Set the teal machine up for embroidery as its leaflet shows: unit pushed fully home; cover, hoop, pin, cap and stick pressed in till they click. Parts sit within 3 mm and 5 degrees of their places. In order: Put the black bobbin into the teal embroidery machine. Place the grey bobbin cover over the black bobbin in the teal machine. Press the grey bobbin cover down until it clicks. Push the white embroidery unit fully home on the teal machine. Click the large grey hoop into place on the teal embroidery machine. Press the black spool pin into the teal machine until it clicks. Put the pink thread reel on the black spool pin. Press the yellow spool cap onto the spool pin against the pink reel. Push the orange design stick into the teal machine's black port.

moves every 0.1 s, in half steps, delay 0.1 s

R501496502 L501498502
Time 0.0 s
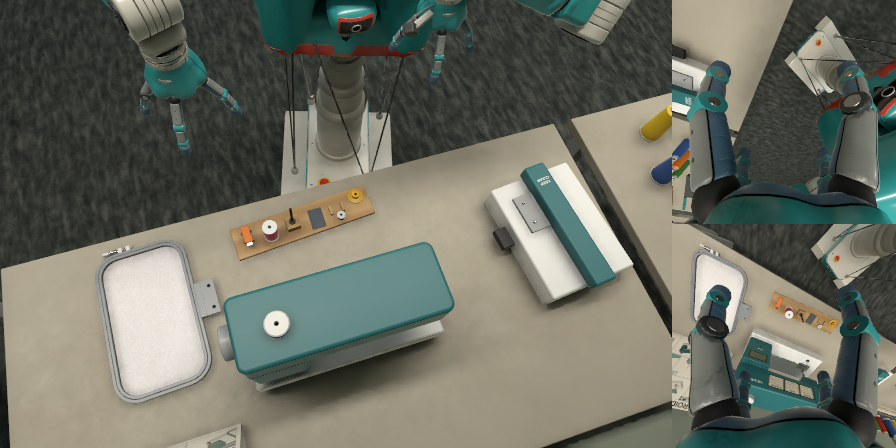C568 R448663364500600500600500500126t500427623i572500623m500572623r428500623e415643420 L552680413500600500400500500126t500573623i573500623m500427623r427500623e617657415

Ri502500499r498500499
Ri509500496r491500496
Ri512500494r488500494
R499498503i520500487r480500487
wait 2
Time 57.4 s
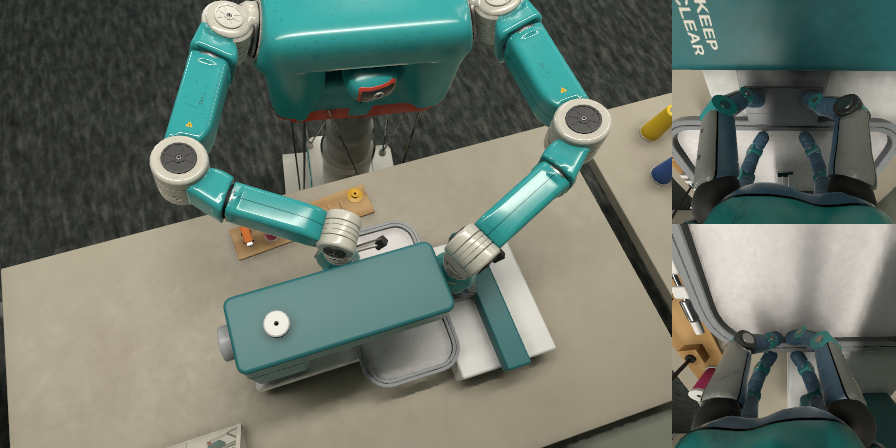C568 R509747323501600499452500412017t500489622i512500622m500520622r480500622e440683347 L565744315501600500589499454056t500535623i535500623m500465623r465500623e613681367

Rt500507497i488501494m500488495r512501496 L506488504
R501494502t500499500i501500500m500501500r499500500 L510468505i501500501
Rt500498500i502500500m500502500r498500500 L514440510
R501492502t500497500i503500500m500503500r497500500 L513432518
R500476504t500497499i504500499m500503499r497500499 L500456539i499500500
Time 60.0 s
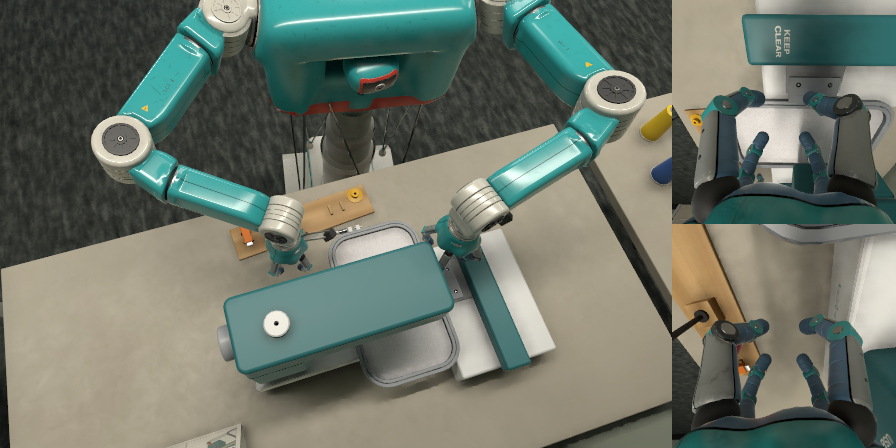C568 R483748330500600499443499418047t500470623i530500623m500530623r470500623e416681356 L563726327500600500589500454057t500535623i535500623m500465623r465500623e620668371

R499452503e500464504 L499452503e497460503
R499460503e501466504 L501460502e499464503
R501456502e501464504 L501456502e499460503
R501454502e501460504 L499454503e499458503
R501454502e501460502 L499454503e498458501
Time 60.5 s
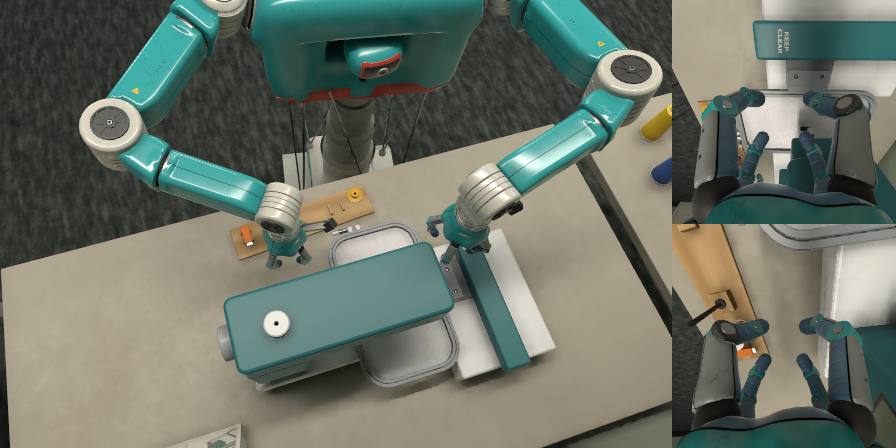C568 R483735330500600500443500418047t500470623i530500623m500530623r470500623e416669357 L563712327500600500589500454057t500535623i535500623m500465623r465500623e619654372

R500454500e501460502 L501454502e499458503
R500458500e501466502 L500458500e499464503
R499462503e501470502 L501462502e498468501
R499462503e501468502 L499462503e498466501
R501460502e501466502 L499460503e498464501
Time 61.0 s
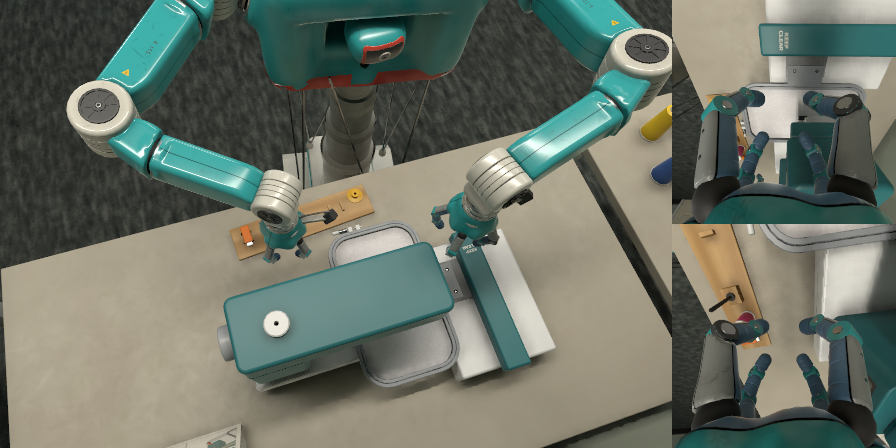C568 R483725330500600500443500418047t500470623i530500623m500530623r470500623e416661357 L563703327500600500589500454057t500535623i535500623m500465623r465500623e619646373

R501460502e503466501 L501460502e498464501
R499458503e501464502 L501458502e498462501
R499460503e501464502 L501460502e498464501
R501458502e501466502 L499458503e498464501
R501458502e501466502 L499458503e498464501
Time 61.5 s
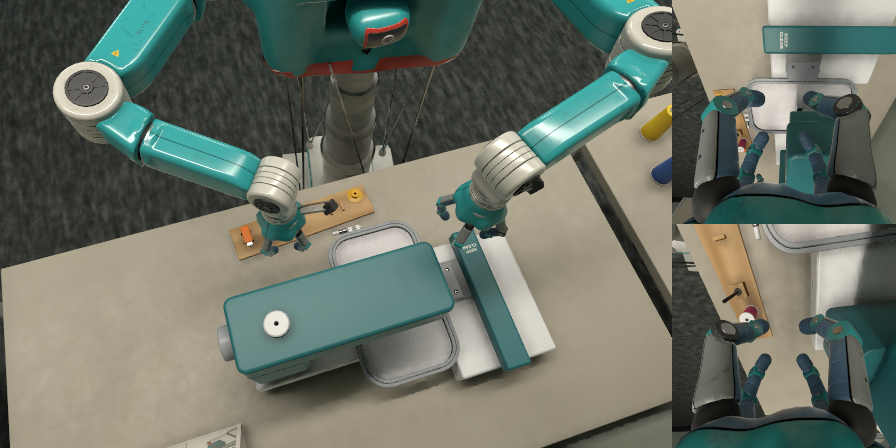C568 R483715330500600500443500418047t500470623i530500623m500530623r470500623e416651358 L564693327500600500589500454057t500535623i535500623m500465623r465500623e619636373

R500458500e501466502 L501458502e498464501
R498464501e501470502 L501464502e500468500
R499460503e501466502 L501460502e500464500
R499454503e501460502 L499454503e498458501
R501458502e502464499 L499458503e500462500
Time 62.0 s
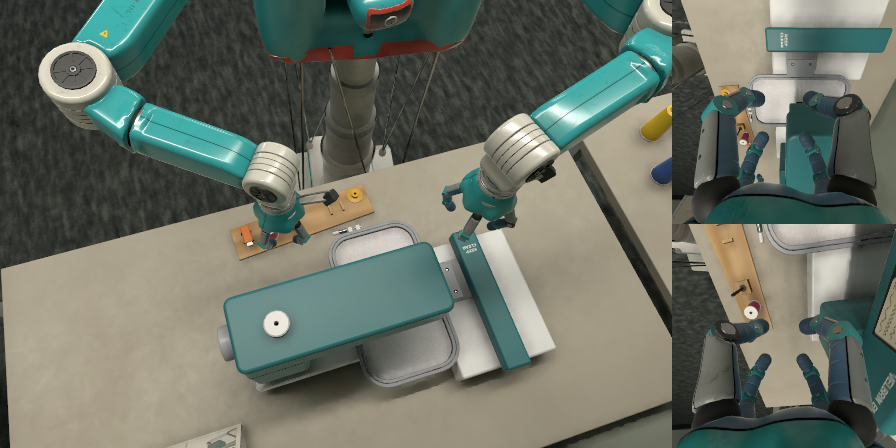C568 R483705330500600499443500418047t500470623i530500623m500530623r470500623e416642358 L564682327500600500589500454057t500535623i535500623m500465623r465500623e619626373

R501464502e503468501 L499462503e500466500
R499470503e503474501 L501470502e499470498
R499478503e501482502 L501478502e500480500
Re502494499
hold
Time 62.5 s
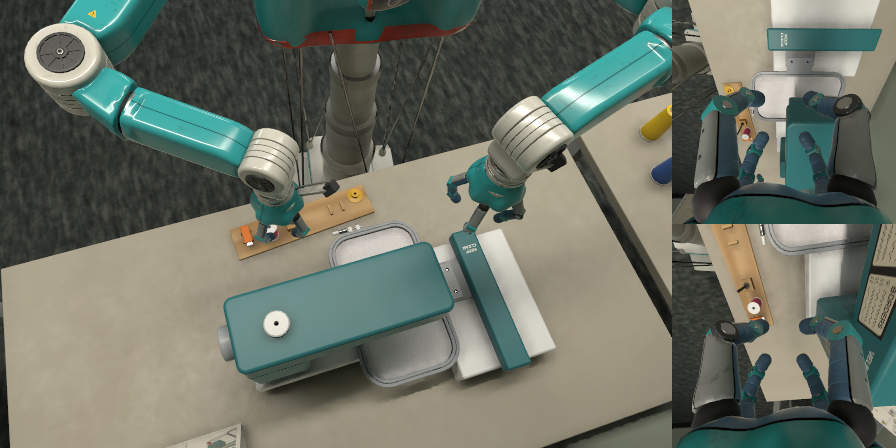C568 R483697330500600500443500418047t500470623i530500623m500530623r470500623e416634359 L564675327500600500589500454057t500535623i535500623m500465623r465500623e619617373

R501494502
R501494502500500500500
hold
hold
B498500507
B493500521
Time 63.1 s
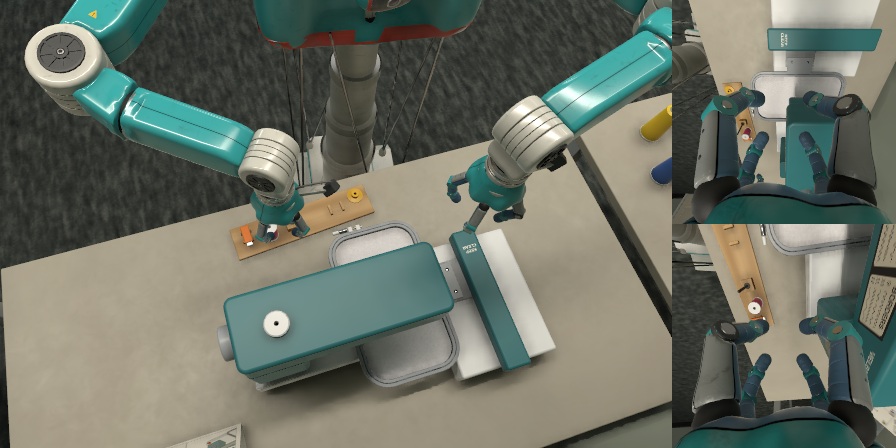C568 R483697330500600500443500418047t500470623i530500623m500530623r470500623e417634358 L564675327500600500589500454057t500535623i535500623m500465623r465500623e619618374

B488500538
R502494506 L501494508 B483501552
B480502563
L501498502 B478503573
R502498499500498500500 B479505577
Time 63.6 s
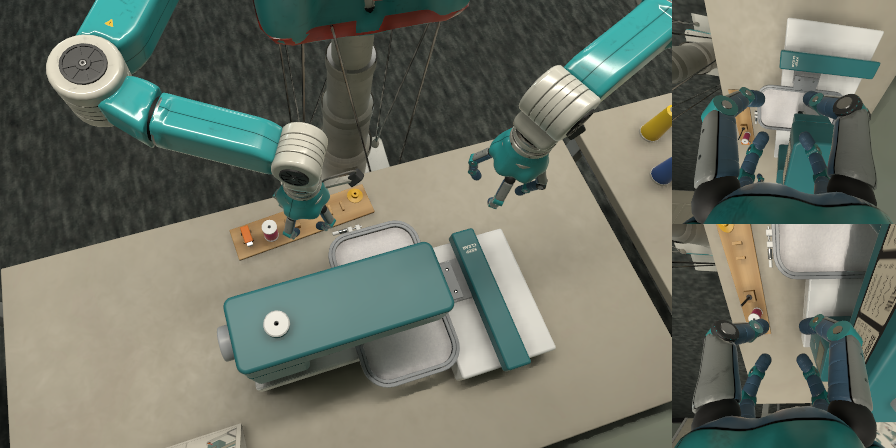C568 R495697333500600500453500412047t500470623i530500623m500530623r470500623e426634353 L575675341500600500594500465057t500535623i535500623m500465623r465500623e624618393

B481507577
B484508570
B488510558
R498498501 B493512539
L499498498
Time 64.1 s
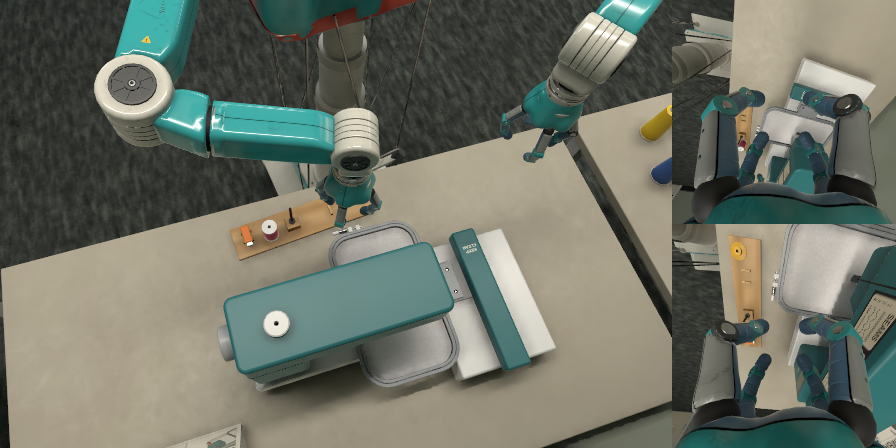C568 R514697339500600500472500404047t500470623i530500623m500530623r470500623e442634345 L591675362500600500599500484057t500535623i535500623m500465623r465500623e629618422

R497498499500502500500
R494496502 L496496500
hold
hold
hold
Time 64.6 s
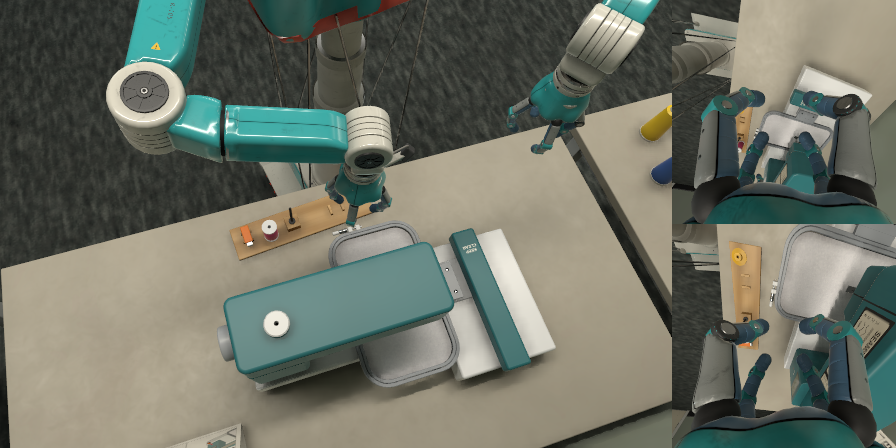C568 R516697340500600500474500403047t500470623i530500623m500530623r470500623e444634344 L593675365500600500599500487057t500535623i535500623m500465623r465500623e629618427

hold
hold
hold
R483510511 B500500500
R466526517
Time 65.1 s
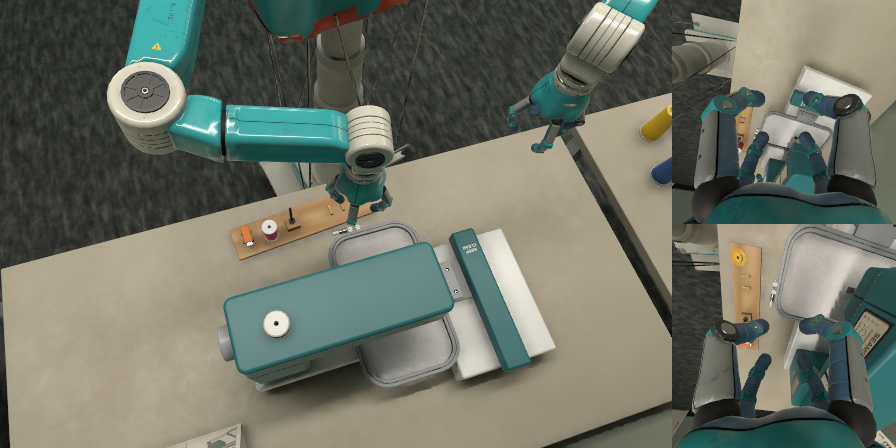C568 R517697340500600500475500403047t500470623i530500623m500530623r470500623e445634344 L593675365500600500599500488057t500535623i535500623m500465623r465500623e629618427

R447542529
R433552532
R426560536 L497498499
R423562540
R425560539
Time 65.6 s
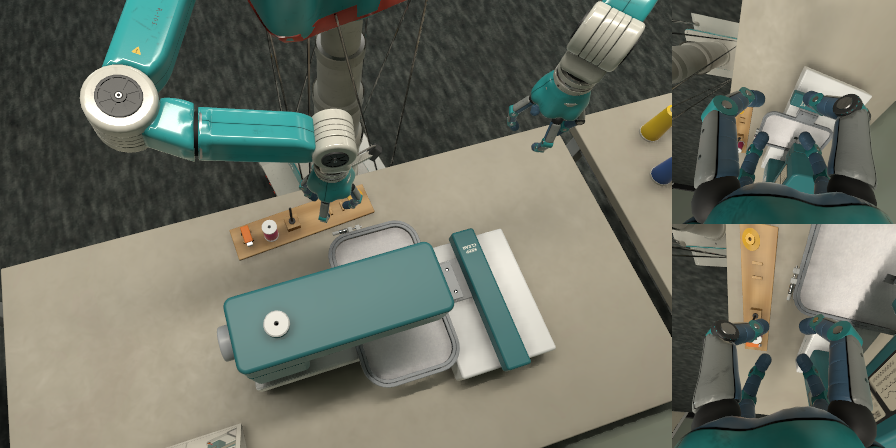C568 R502710346500600500475500403047t500470623i530500623m500530623r470500623e432639346 L593675365500600500599500488057t500535623i535500623m500465623r465500623e629618428

R427562538
R432564536
R441564531
R462554519
R483544511
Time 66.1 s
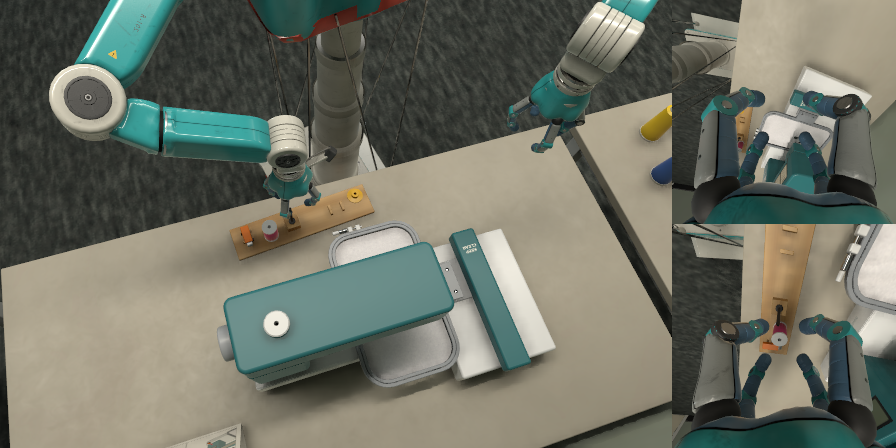C568 R484727355500600500475500403047t500470623i530500623m500530623r470500623e417644353 L593675365500600500599500488057t500535623i535500623m500465623r465500623e629618427

R495522504
R499506503
R500498500
hold
R502500499t500503500i497500500m500496500r504500500 L501498502
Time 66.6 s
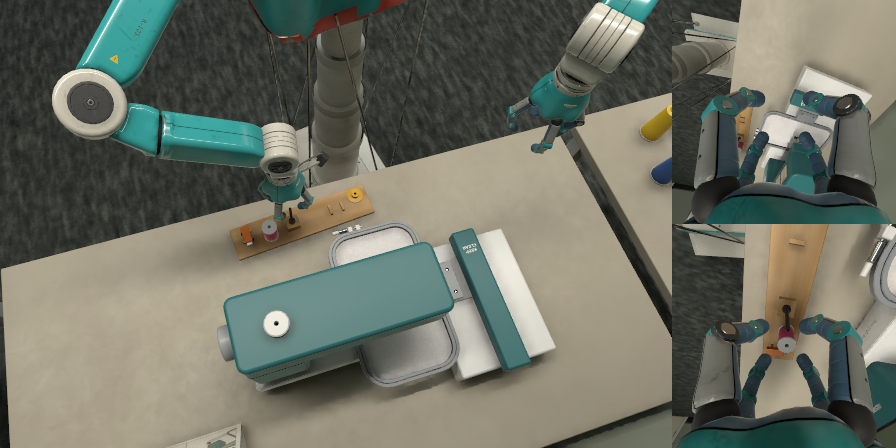C568 R482734356500600500474500403047t500470623i530500623m500530623r470500623e416648354 L593675365500600500599500488057t500535623i535500623m500465623r465500623e629618427

R504518499t500504500i496500500m500495500r505500500 L501498502
R506540498t500504500m500495500r505500500
R506550500502502499500t500504500i496500500m500495500r505500500
R506548500t500504500i496500500m500495500r505500500
R502540499t500504500i496500500m500495500r505500500
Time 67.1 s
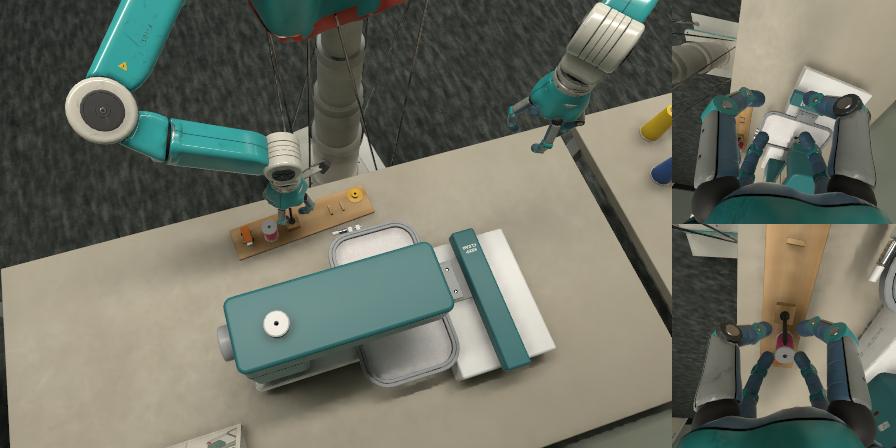C568 R483743356500600500473500404036t500475623i526500623m500525623r476500623e420654355 L593675365500600500599500488057t500535623i535500623m500465623r465500623e629618427

R501534502t500504500i496500500m500495500r505500500
R499530503t500504500i496500500m500495500r505500500
R499526503t500504500i496500500m500495500r505500500
R498514501t500504500i496500500m500495500r505500500
Rt500504500i496500500m500495500r505500500
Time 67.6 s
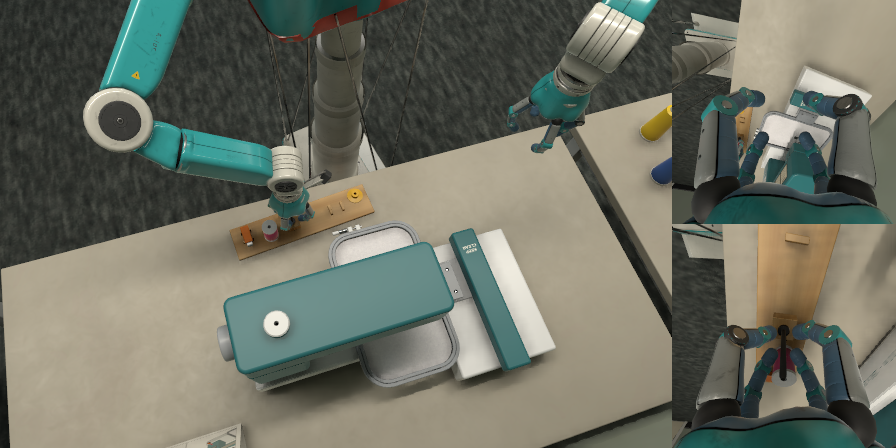C568 R483752356500600501473501404023t500482623i520500623m500518623r483500623e422659356 L593675365500600500599500488057t500535623i535500623m500465623r465500623e629618427

Rt500504500i496500500m500495500r506500500
Rt500504501i496500501m500495500r506500500
Rt500504500i496500500m500494499r506500499
Rt500505500i495500500m500494500r506500500
Rt500505500i494500500m500495500r506500500
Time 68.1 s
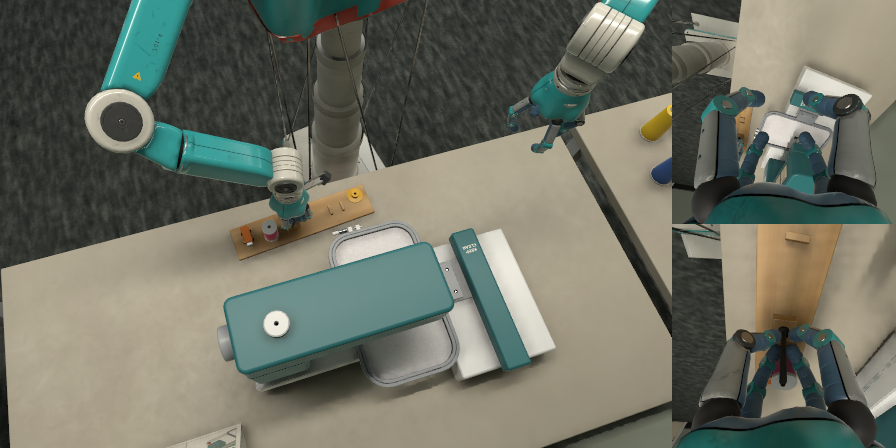C568 R483752355500600500473500404011t500487623i515500624m500511623r490500623e422659356 L593675365500600500599500488057t500535623i535500623m500465623r465500623e629618427

Rt500505500i495500500m500495500r505500500
Rt500505500i494500500m500494500r505500500
Rt500500499m500499499r502500499
Rt500512493i483500490m500482488r518500488
Rt500522484i470500475m500469473r532500473
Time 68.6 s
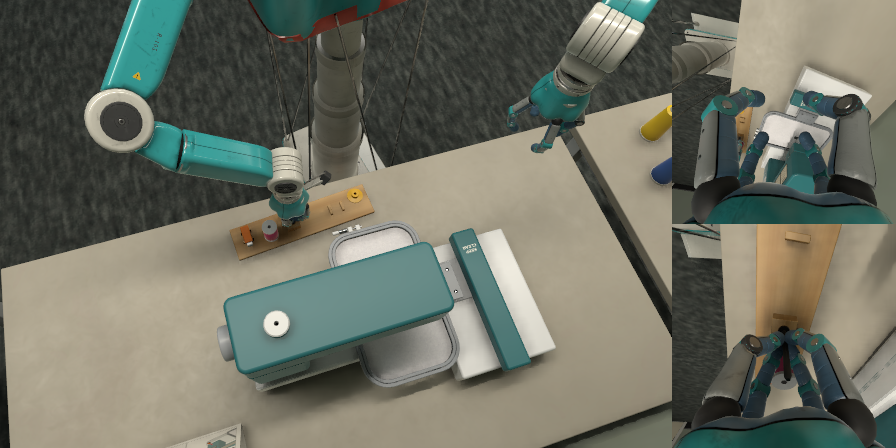C568 R483751355500600500473500404003t500491624i510500625m500507625r494500625e422659356 L593675365500600500599500488057t500535623i535500623m500465623r465500623e629618427

Rt500523483i468500472m500468472r532500471
Rt500521485i471500476m500471476r529500475
R501486502t500520486r528500476
R501464502t500519486
R498440490i470500476r529500475
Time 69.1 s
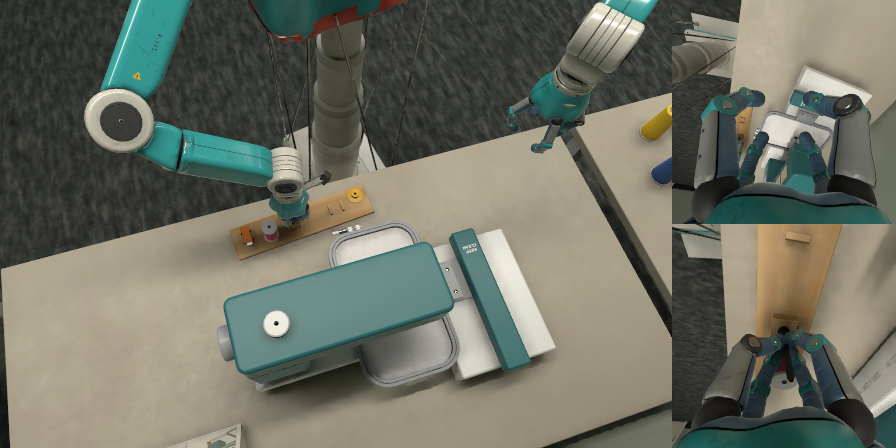C568 R483751355500600500473500404000t500494622i509500623m500506623r496500623e421659356 L593675365500600500599500488057t500535623i535500623m500465623r465500623e629618427

R498420473
R498410456
R497410446
R495412442
R496412439e495440491
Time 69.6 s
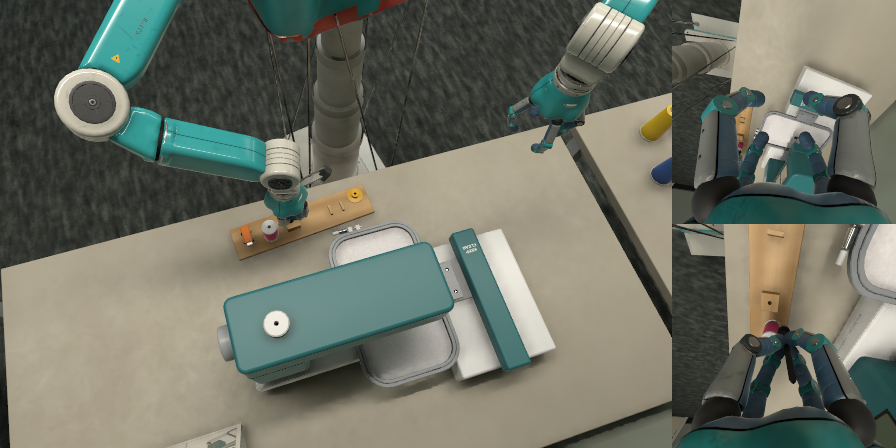C568 R483731347500600500473500404000t500494622i509500623m500506623r496500623e418645353 L593675365500600500599500488057t500535623i535500623m500465623r465500623e629618427

R496410439
R496410439
R496412439
R496412438
R496412438t500518487i470500475
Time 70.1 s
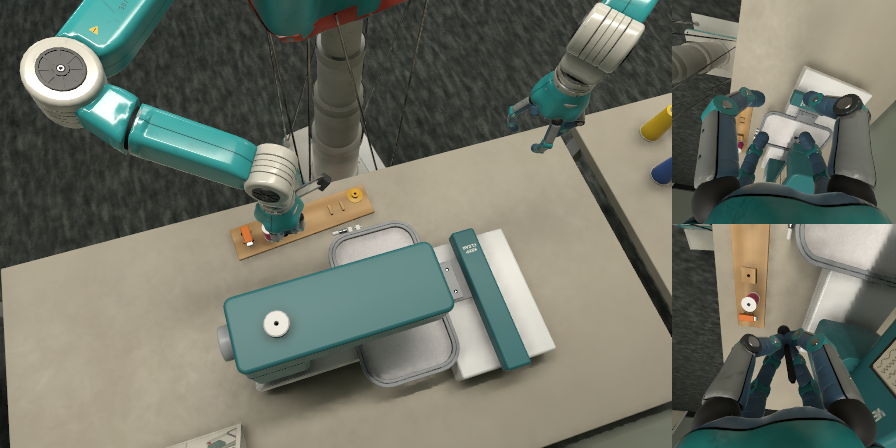C568 R482705328500600500474501404000t500494622i509500623m500506623r496500623e417629352 L593675365500600500599500488057t500535623i535500623m500465623r465500623e629618427

R496412438
R497414435
R498420432
R500426425
R501436416
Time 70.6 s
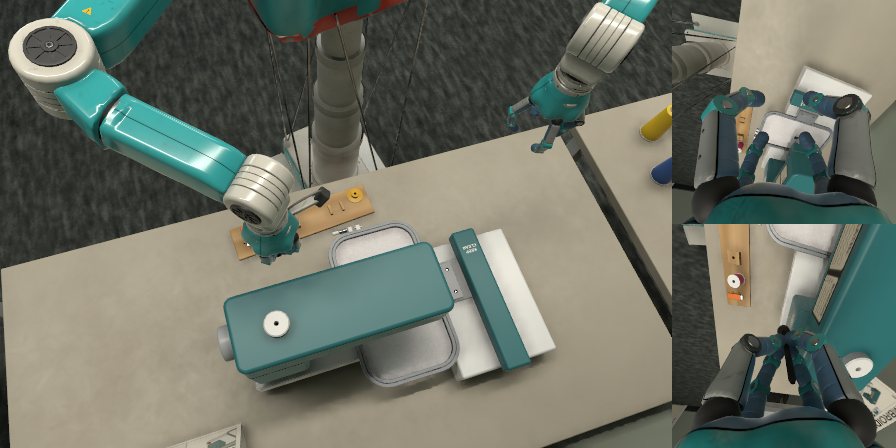C568 R482683310501600501474501404000t500494622i510500623m500505623r497500622e422622349 L593675365500600500599500488057t500535623i535500623m500465623r465500623e629618427

R503450411
R505464406t500519487i468500473m500470474r530500474
R503480418m500469473
R502498442t500521485i466500469m500466469r533500469
R499506468t500523482i463500465m500463464r536500464
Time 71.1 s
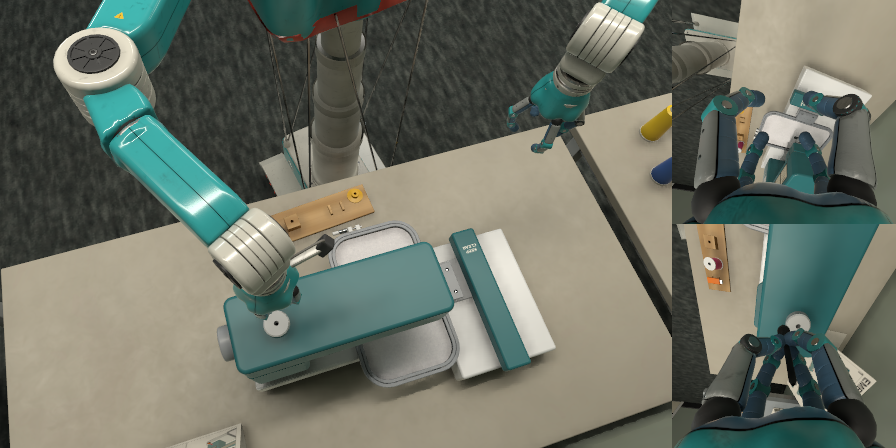C568 R484673289501600501474501403000t500494622i509500623m500506623r496500623e437622345 L593675365500600500599500488057t500535623i535500623m500465623r465500623e629618427

R498502488i464500466m500464465r535500465
Rt500517489i470500476m500470476r529500476
R501496502498500501500t500517488
Rm500470475
R499504503496500501500i469500475m500472476r528500476
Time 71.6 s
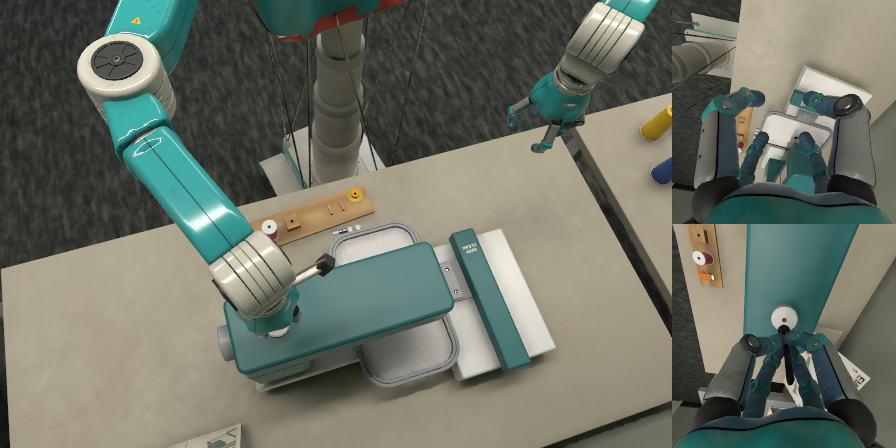C568 R484674285500600500474501403000t500494622i510500623m500505623r497500623e441622344 L593675365500600500599500488057t500535623i535500623m500465623r465500623e629618427

R496512501492500501500
R496518501489502500500
R497520503489500500500
R497518503491500499500
R499516503
